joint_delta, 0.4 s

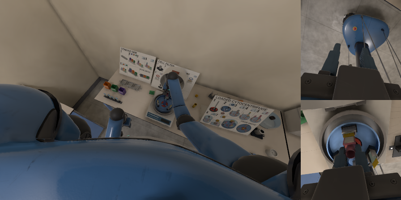R joints -19 29 70 0 -99 30, 575 -41 198, -1 0 -100, -19 -98 0, 20. L joints 3 -31 139 0 -108 1, 236 223 221, 0 0 -100, 6 -100 0, 44. Torso joints 828. Base. Camera 94 13 954, 46 10 -88, 20 -98 0

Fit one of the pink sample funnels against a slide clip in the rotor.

R500500479500521500494 B500500500
